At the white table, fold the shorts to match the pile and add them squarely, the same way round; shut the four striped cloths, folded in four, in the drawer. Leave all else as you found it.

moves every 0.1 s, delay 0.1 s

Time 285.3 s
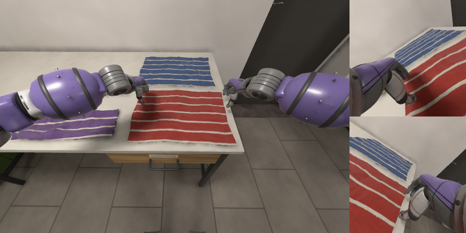C552 R557605354494599511504489599053t515513624i522581625m504581625r487582622e610547270 L465606358507599511497511401054t515488624i521419625m504419625r487418622e403552279 E500552

R484513478495499500500 L490513476495500501500
R491517488t500499500i500501500 L494517486
R497519496499500500500 L498518495
R500512500 L500511500
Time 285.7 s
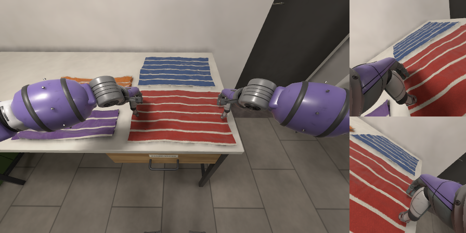C552 R550611345495600505503495600058t515510624i521583625m504583625r487584622e609550269 L461611347506600505497505400057t515489624i521417625m504417625r487417622e398552274 E500552

hold
hold
hold
R500503500 L500503501
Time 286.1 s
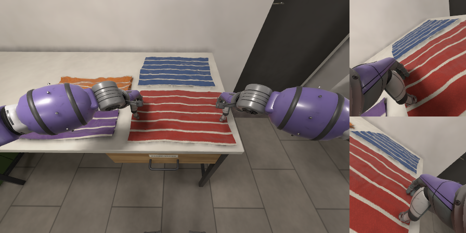C552 R550614345495600504503496600058t515510624i521583625m504583625r487584622e609551269 L460614347506600504497504400057t515489624i521417625m504417625r487417622e398554274 E500552

R500506500 L500506501
R500507500 L500508500
R500507500 L500507500
L500504500
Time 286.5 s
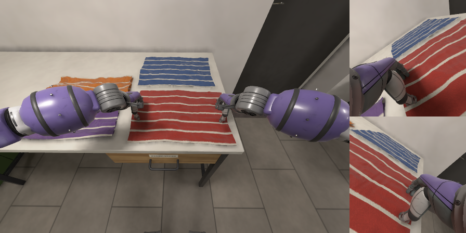C552 R550616345495600505503495600058t515510624i521583625m504583625r487584622e608552269 L461616347506600505497505400058t515490624i521417625m504417625r487417622e399555274 E500552

L500504499
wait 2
Rt500502500i500499500r500498500 Lt501499500i500501500r500502500
Rm500499500r500499500 Lm500501500r500501500
Rt500504500i500497500m500497500r500497500 Lt501497500i500503500m500503500r500502500
Ri500499500m500499500r500495500 Lt501497500i500502500m500501500r500505500
Rt501509500i500496500m500498500r500495500 Lt501491500i500504500m500502500r500505500
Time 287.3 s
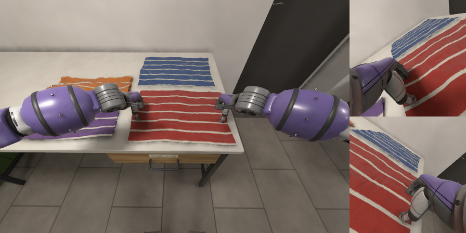C552 R550616345495600504503496600056t515511624i521582625m504582625r487582622e608552270 L461616347506600504497504400056t515489624i521418625m504418625r487418622e399555274 E500552

Rt500506500i500495500m500496500 Lt500495500i500504500m500505500
Ri500495500m500495500r500495500 Lt500495500i500505500r500505500
Rt500504500i500495500m500495500 Lt500496500i500505500m500505500
R501504500501500499500i500495500m500495500r500495500 Li500505500m500505500r500505500
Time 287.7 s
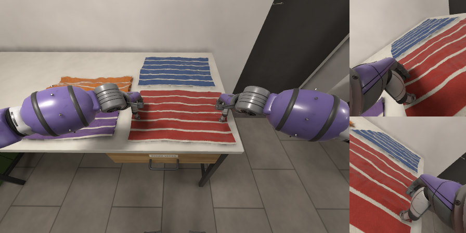C552 R550616345494600504503496600048t515514624i521576625m504578625r487576622e608552270 L461616347506600504497504400047t515485624i521423625m504423625r487424622e399555274 E500552

Rt500505500i500495500m500495500r500496500 Lt500496500i500505500m500505500r500504500
R501504500501500500500t500507500i500495500m500495500r500495500 L499504501501500500500t500493500i500505500m500505500r500505500
Rt500511500i500496500m500495500 Lt500490500i500505500m500505500
Rt500502500i500499500m500499500r500495500 Lt501496500i500502500m500501500r500505500
